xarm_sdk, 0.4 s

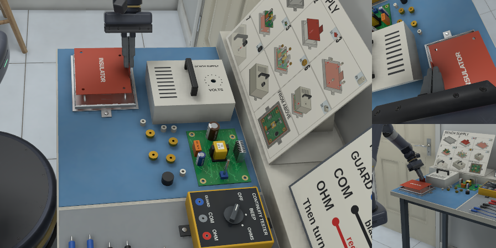R 508 56 61, 17 -54 -82, -96 -29 0, 1. Base. Camera 654 -847 886, 1 67 -74, 98 12 13
arm.set_servo_cartesian([507.7, 56.4, 61.4, -179.9, -34.4, -73.1])
arm.set_gripper_position(6)
base.move(0.0, 0.0, 0.0)

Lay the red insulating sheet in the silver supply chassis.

arm.set_servo_cartesian([510.0, 52.1, 60.9, -179.9, -34.4, -73.0])
arm.set_gripper_position(0)
